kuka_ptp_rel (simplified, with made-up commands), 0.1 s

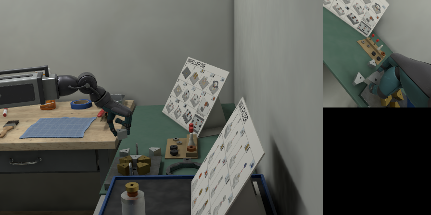R joints 22 91 26 0 -54 1, 631 -214 1013, 1 0 -100, 92 -38 1, 13, tips 15 22 122, 15 67 123, 7 33 70, -8 29 64, -17 31 56. Torso joints 700. Base. Camera -108 -1662 1573, 51 81 -28, 84 -54 -4

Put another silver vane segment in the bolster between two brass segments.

PTP_REL {A1 2.09, A2 -0.26, A3 -2.0, A4 -0.04, A5 0.06, A6 0.35}
GRIP(0.0)
